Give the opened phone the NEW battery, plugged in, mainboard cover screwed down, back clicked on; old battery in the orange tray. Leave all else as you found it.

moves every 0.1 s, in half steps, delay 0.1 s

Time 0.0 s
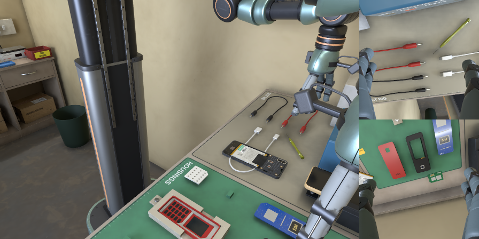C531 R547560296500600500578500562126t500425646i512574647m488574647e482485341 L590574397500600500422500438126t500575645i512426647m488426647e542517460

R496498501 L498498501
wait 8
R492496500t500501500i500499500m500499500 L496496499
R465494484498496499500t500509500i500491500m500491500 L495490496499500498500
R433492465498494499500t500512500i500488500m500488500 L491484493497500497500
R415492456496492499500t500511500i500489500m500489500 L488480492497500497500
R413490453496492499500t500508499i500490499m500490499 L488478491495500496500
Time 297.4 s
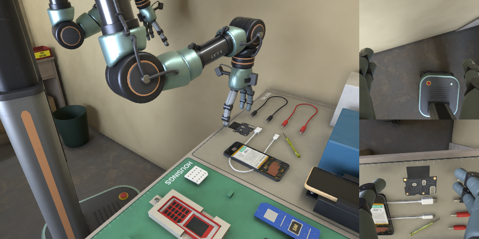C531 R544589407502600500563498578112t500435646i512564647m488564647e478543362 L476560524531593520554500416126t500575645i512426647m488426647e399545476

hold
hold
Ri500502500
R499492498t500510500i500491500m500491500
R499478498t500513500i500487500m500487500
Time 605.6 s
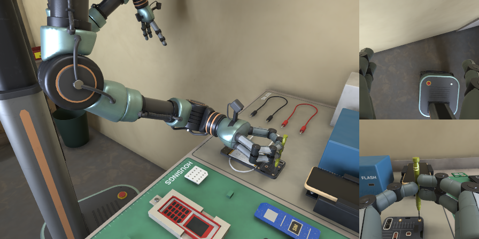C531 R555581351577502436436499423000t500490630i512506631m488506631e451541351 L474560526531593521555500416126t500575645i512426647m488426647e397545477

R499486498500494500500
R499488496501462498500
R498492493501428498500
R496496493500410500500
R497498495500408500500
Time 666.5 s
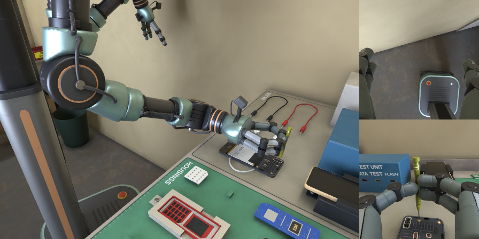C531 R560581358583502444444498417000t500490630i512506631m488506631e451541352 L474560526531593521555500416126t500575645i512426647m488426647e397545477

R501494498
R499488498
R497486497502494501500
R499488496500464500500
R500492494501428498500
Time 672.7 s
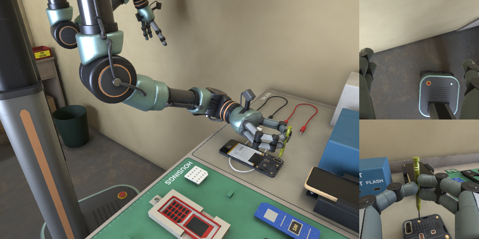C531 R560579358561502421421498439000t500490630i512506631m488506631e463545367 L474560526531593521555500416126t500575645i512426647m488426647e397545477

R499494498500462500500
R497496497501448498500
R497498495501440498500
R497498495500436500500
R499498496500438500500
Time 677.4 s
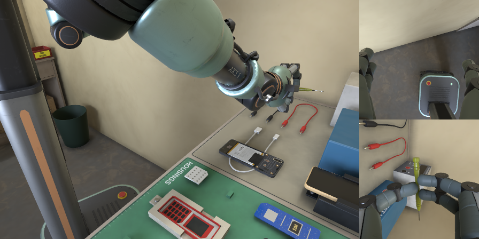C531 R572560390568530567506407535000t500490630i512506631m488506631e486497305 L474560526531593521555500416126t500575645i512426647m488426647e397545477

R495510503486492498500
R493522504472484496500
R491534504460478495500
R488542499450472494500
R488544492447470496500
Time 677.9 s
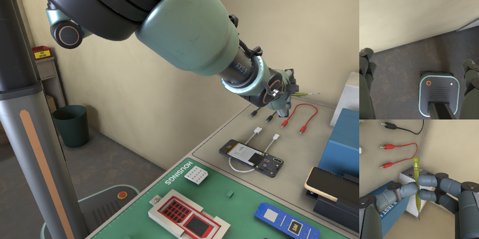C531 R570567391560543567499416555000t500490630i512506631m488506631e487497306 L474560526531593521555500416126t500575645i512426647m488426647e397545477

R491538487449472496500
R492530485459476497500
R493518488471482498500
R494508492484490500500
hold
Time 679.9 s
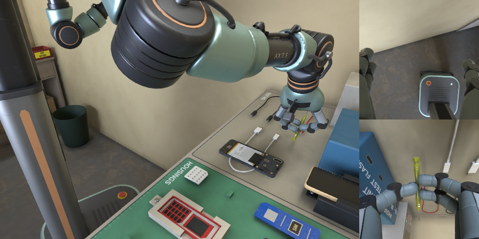C531 R577584378527593524419508559000t500490630i512506631m488506631e494515321 L474560526531593521555500416126t500575645i512426647m488426647e397545477

R491486504465444515500
R488482507470444519500
R487482509476446520500
R489492509480454519500
R497518503486468515500
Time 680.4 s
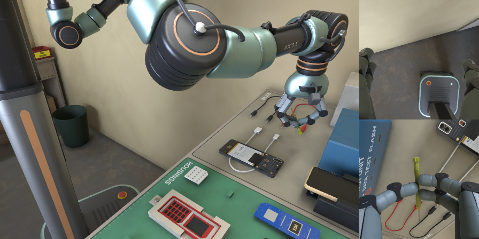C531 R575581379505600506401505512000t500490630i512506631m488506631e501523336 L474560526531593521555500416126t500575645i512426647m488426647e397545477

R504544499492482508500
R508560494495492503500
R508562494498498499500
R505556495
R501540498
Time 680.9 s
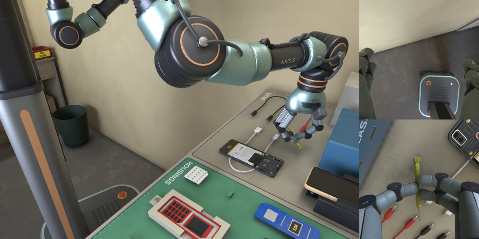C531 R576594379499600500400499499000t500490630i512506631m488506631e503528348 L474560526531593521555500416126t500575645i512426647m488426647e397545477

R498522499
hold
hold
hold
R498498499
R498502499
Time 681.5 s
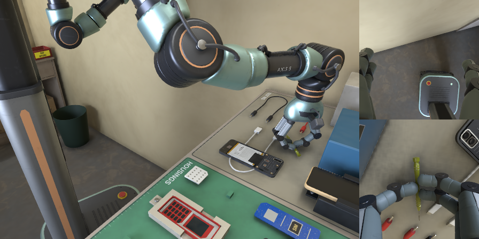C531 R577599379499600500400499499000t500490630i512506631m488506631e503529350 L474560526531593521555500416126t500575645i512426647m488426647e397545477

R498506499
R498506501
R498504501
R498498499
R498496499
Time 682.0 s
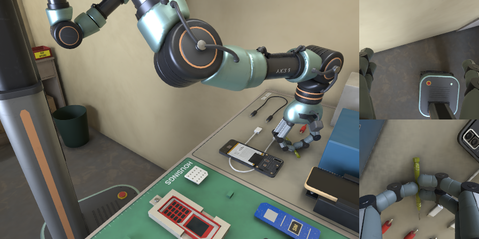C531 R577600379500600500400500499000t500490630i512506631m488506631e503529351 L474560526531593521555500416126t500575645i512426647m488426647e397545477

hold
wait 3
Rt500515491i500486490m500484487
Rt500506496i500494496m500492494
Rt500499500i500501500m500501500
Rt500498500i500502500m500502500
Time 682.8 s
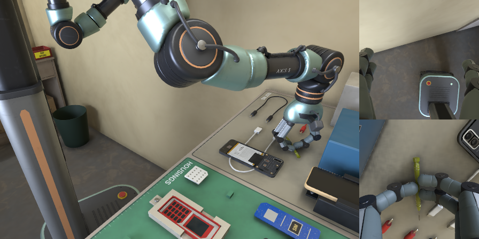C531 R577600378499600500400499499000t500490630i512506631m488506631e503529351 L474560526531593521555500416126t500575645i512426647m488426647e397545477

R498498501t500497500i500504500m500504500
Rt500495500i500506500m500506500
Rt500490500i500512500m500512500
Rt500493500i500510500
Rt500495499m500507499
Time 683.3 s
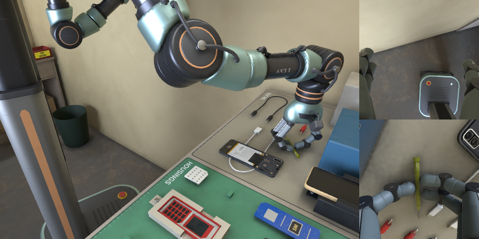C531 R577600379499600500400499500011t500484630i512512631m488512631e503529351 L474560526531593521555500416126t500575645i512426647m488426647e397545477

Rt500499499
hold
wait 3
R498486499
R496472501
R490444506
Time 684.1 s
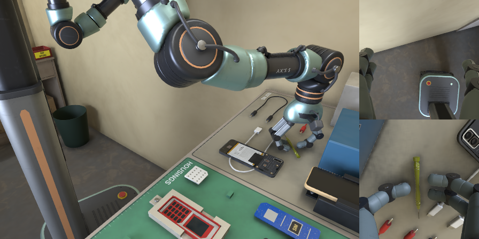C531 R577599379499600500400499500022t500480629i512519631m488519630e503529350 L474560526531593521555500416126t500575645i512426647m488426647e397545477

R481422507500506500500
R471424498500526500500
R460444487500546500500
R451464476500564500500
R448474469500574500500
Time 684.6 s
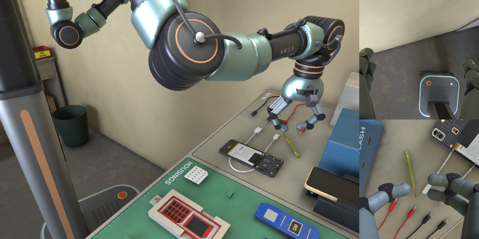C531 R571584378500600500401500516022t500480629i512519631m488519630e501526340 L474560526531593521555500416126t500575645i512426647m488426647e397545477

R449480467501578502500
R447480467501582502500
R446480469500582500500
R448480469500580500500
R450480470500576500500
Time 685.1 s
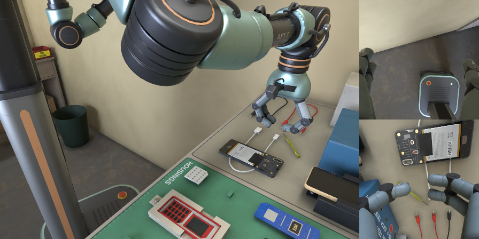C531 R558578370500600500434500575022t500480629i512519631m488519630e497512320 L474560526531593521555500416126t500575645i512426647m488426647e397545477

R456482471500570500500
R464486480500554500500
R477490487501536502500
R487492494501518502500
R494494498500506500500
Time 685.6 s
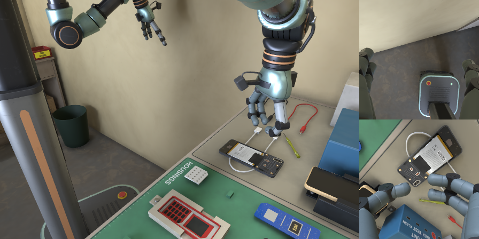C531 R548575364500600500482501598022t500480629i512519631m488519630e503483308 L474560526531593521555500416126t500575645i512426647m488426647e397545477

hold
hold
R498498499
hold
B500501498
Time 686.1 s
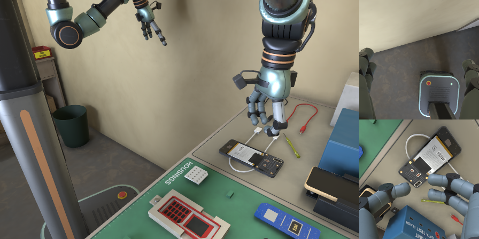C531 R548575364500600500484500599022t500480629i512519631m488519630e505479308 L474560526531593521555500416126t500575645i512426647m488426647e397545477

B499504489
B498509476
B496514462
B495518450
B495522440
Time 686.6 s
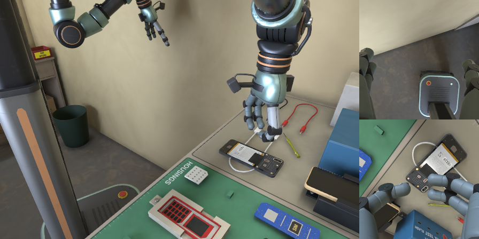C531 R543575358500600500491500600022t500480629i512519631m488519630e496480305 L478560524532593519549501413126t500575645i512426647m488426647e398545480

B495525432
B494528425
B494529422
B494529421
B494528423
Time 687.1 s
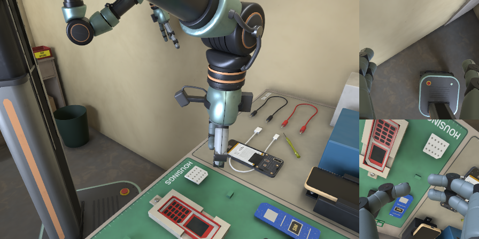C531 R516575338500600500515500599022t500480629i512519631m488519630e457480299 L494560515536593510527500404126t500575645i512426647m488426647e406545492

B494526427
B495525432
B496522441
B496518452
B497513464
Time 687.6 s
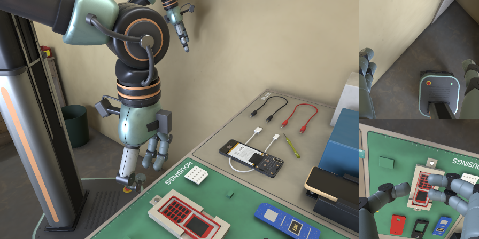C531 R484575326500600500540500592022t500480629i512519631m488519630e417480302 L507560502537593501502500400126t500575645i512426647m488426647e417545502

B498507478
hold
hold
hold
hold
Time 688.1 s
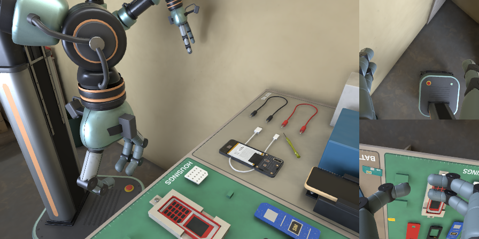C531 R475575323500600499546500589022t500480629i512519631m488519630e406480305 L511560498537593498494500400126t500575645i512426647m488426647e420545504

hold
hold
hold
hold
hold
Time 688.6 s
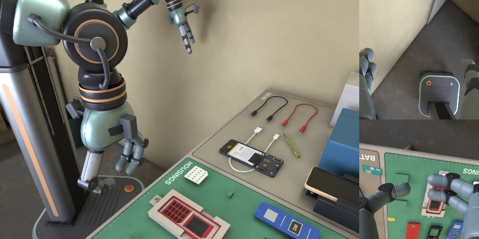C531 R475575324500600499546501589022t500480629i512519631m488519630e407480304 L511560498537593498494500400126t500575645i512426647m488426647e420545504

Rt500497503i500503502m500503503
Rt500485512i500515511m500515512
Rt500468518i500535517m500535518
Rt500453514i500546514m500546514
Rt500459505i500540505m500540505
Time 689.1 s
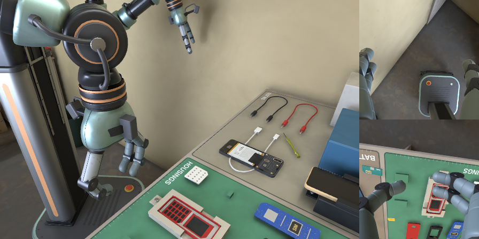C531 R475575323500600499546500589049t500467640i512533642m488533642e407480304 L511560498537593498494500400126t500575645i512426647m488426647e420545504

Rt500474499i500524499m500524499
Ri500511498m500511498
Rt500496499
Rt500500499i500500499m500501499
R499498489t500509500i500490500m500491500
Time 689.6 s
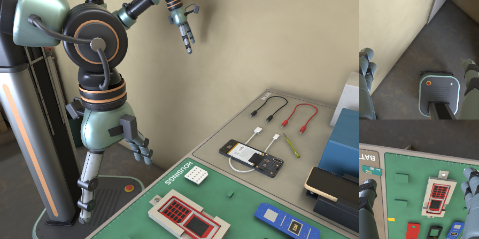C531 R475575323500600500546500589126t500425646i512574647m488574647e407480304 L511560498537593498494500400126t500575645i512426647m488426647e420545504

R498500470t500512500i500488500m500488500e538434490
R499500465t500512500i500488500m500489500e557410489
R501498482t500509499i500489499m500490499e540442497
Rt500506500i500489500m500489500e515482500
R498496501t500505500i500489500m500489500
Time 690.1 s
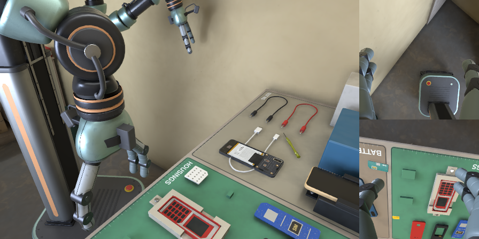C531 R475575318500600499546501589104t500439646i512559647m488560647e415467303 L511560498537593498494500400126t500575645i512426647m488426647e420545504

Rt500505500i500488500m500488500
Rt500507500i500489500m500489500
R498498501t500508500i500495500m500496500
Rt500509500i500496500m500495500
Rt500509500
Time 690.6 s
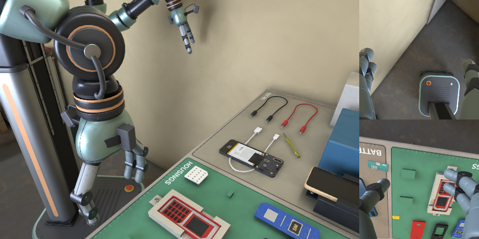C531 R475575318500600500546500589079t500448646i512544647m488545647e415467303 L511560498537593498494500400126t500575645i512426647m488426647e420545504

Rt500499500i500497500
Rt500509499i500489499m500489499
Rt500502500i500499500m500499500
Rt500504500
hold
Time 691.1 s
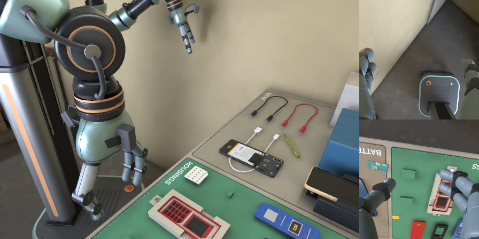C531 R475575318500600500546500589063t500457646i512537646m488537646e415467303 L511560498537593498494500400126t500575645i512426647m488426647e420545504

R502496492i500503500e498504499
R511492476497498497500e494508500
R520488451493498494500e489514501
R525484430489500493500e485520500
R528482412487500494500e481530501
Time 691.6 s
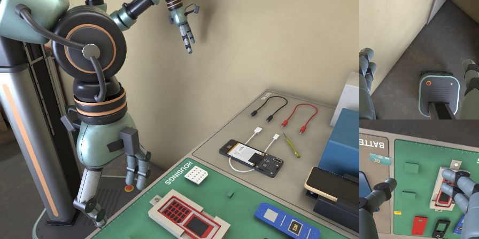C531 R478574312502600497545501589067t500457646i512541646m488541647e414468303 L511560498537593498494500400126t500575645i512426647m488426647e420545504

R529480396487500494500e479538502
R521478387487502494500e484542504
R510480387488502497500e485548508
R499486396492502500500
R490496408498502501500
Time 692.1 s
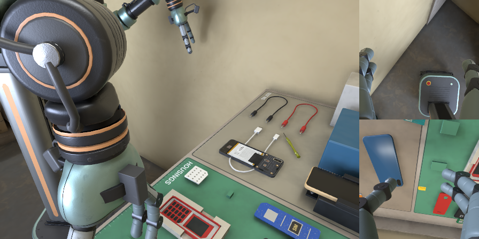C531 R484570285506599487546509588067t500457646i512541646m488541647e409478304 L511560498537593498494500400126t500575645i512426647m488426647e420545504

R484504421501502502500
R480512438505500504500
R478518459507498504500
R478524475511498505500
R482524489511498505500
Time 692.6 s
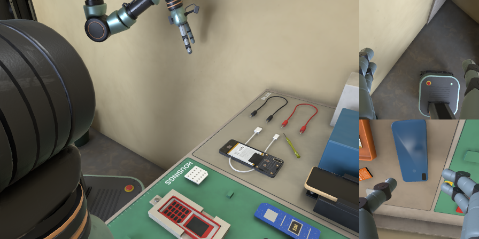C531 R480572266503600491546507588067t500457646i512541646m488541647e411492308 L511560498537593498494500400126t500575645i512426647m488426647e420545504

R486520498512496503500
R491516504510496503500
R495510505
R497502503502500501500
hold
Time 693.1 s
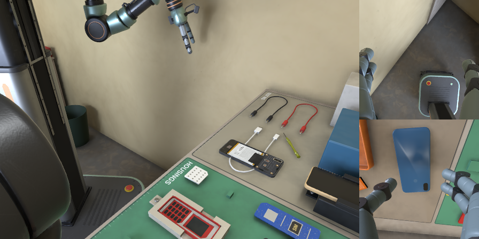C531 R478578265500600500544499590067t500457646i512541646m488541647e415499311 L511560498537593498494500400126t500575645i512426647m488426647e420545504

hold
hold
R498502501
R494522498
R493544496
R492564492
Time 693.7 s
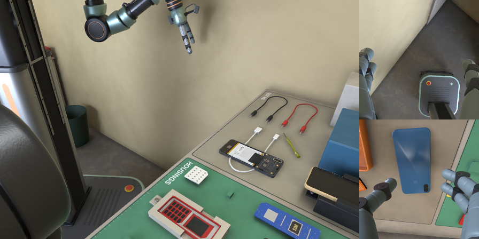C531 R477580265500600501544499590067t500457646i512541646m488541647e416500312 L511560498537593498494500400126t500575645i512426647m488426647e420545504

R492570492498498499500
R495552496
R498528501
R498510501
hold
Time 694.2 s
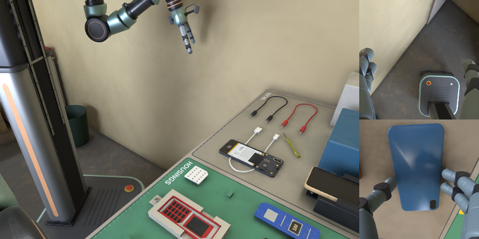C531 R476594263500600500543499590067t500457646i512541646m488541647e424508317 L511560498537593498494500400126t500575645i512426647m488426647e420545504

hold
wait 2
R498500501
R498502501
R499502504
R499502504
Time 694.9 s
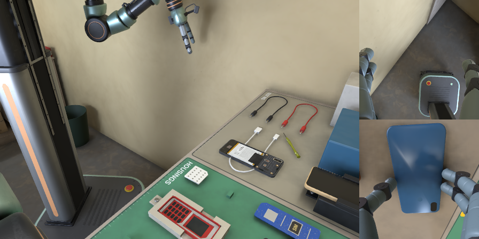C531 R476595263500600500543500590067t500457646i512541646m488541647e425509318 L511560498537593498494500400126t500575645i512426647m488426647e420545504

R499504502
R499504502
R499504502
R498496501t500500499
R498496501
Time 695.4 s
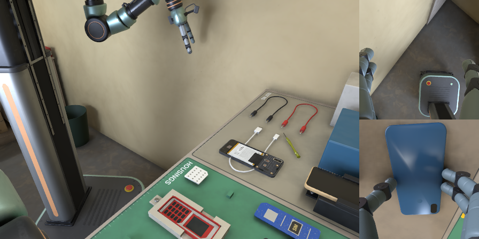C531 R476596263500600500543500590067t500457646i512542646m488541647e426509318 L511560498537593498494500400126t500575645i512426647m488426647e420545504

hold
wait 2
Rt500500501
Rt500505501i500495500
hold
Rt500499500i500499500
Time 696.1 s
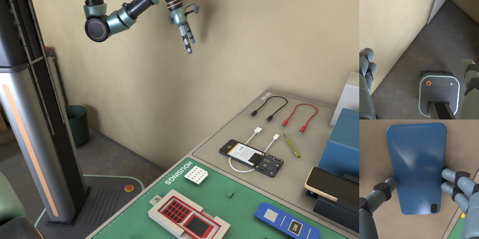C531 R476596263500600500543500590066t500458646i512541647m488542647e425509318 L511560498537593498494500400126t500575645i512426647m488426647e420545504

Rt500503500i500498500m500497500
Rt500506499i500495500m500494500
Rt500508499
hold
Rt500507499i500494499m500494499
R498500501t500507499i500492499m500492499
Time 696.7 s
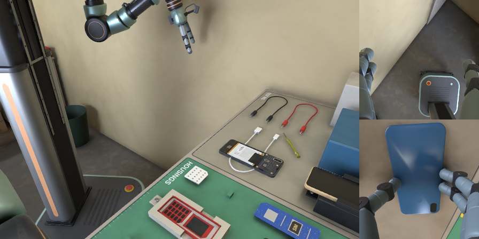C531 R476595263500600500543500590055t500464645i512537646m488537646e425509318 L511560498537593498494500400126t500575645i512426647m488426647e420545504

Rt500504500i500495500m500495500
Rt500505500i500495500m500495500
R498496501t500506499i500494499
R498488501t500507499m500494499
R498470501t500508499i500493499m500493499
R499446504
R506438522500502500500
R524452556
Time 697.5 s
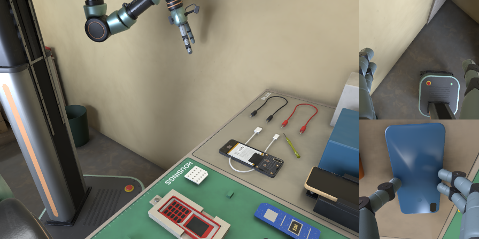C531 R476590263500600500543500590054t500464645i512536646m488536647e421507316 L511560498537593498494500400126t500575645i512426647m488426647e420545504

R537476585500504500500
R545492600500506500500
R549496607502506501500
R551498609502506499500
R551496609501506498500
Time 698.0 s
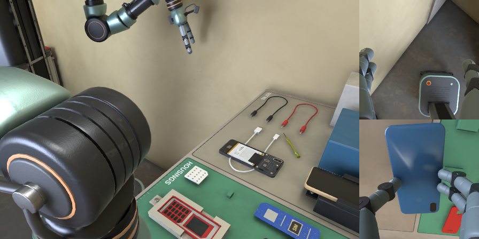C531 R486584284500600500547500588054t500464645i512536646m488536647e415507315 L511560498537593498494500400126t500575645i512426647m488426647e420545504

R549498609500506500500
R550498611500506500500
R551498609502506501500
R551498607502506501500
R552498612501504498500
